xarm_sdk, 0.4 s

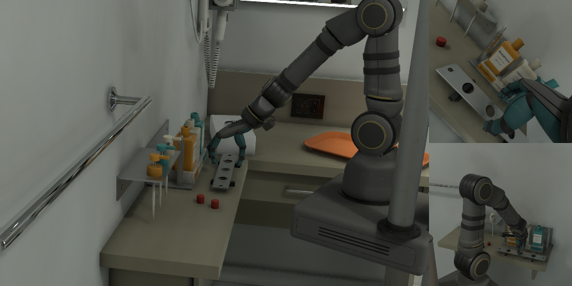R 413 79 41, 3 2 -100, 90 44 3, 51, tips 13 7 104, 18 71 105, 4 71 105. Base. Camera -360 1397 571, 50 -81 -30, -84 -54 5
arm.set_servo_cartesian([413.3, 79.3, 40.6, 178.2, -0.1, 116.2])
arm.set_gripper_position(542)
arm.move_thumb(12.6, 7.3, 104.3)
arm.move_index(18.1, 71.5, 105.4)
arm.move_middle(3.5, 71.2, 105.3)
base.move(0.0, 0.0, 0.0)

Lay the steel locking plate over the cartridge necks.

arm.set_servo_cartesian([415.0, 79.5, 40.4, 178.2, -0.1, 116.2])
arm.set_gripper_position(540)
arm.move_thumb(12.6, 7.2, 104.3)
arm.move_index(18.1, 71.7, 105.4)
arm.move_middle(3.6, 71.2, 105.2)
base.move(0.0, -0.1, 0.0)
